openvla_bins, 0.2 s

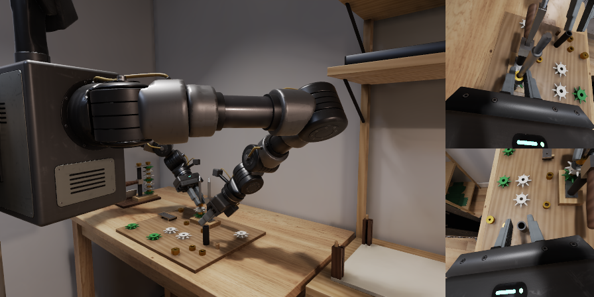R -54 227 911, -61 68 40, 46 -10 88, 31. L -88 207 1112, 53 75 -40, -67 9 -73, 19. Base. Camera 418, -2 -99 -11

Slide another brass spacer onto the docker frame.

128 128 128 128 128 128 72 128 132 128 127 128 128 78 128 128 128
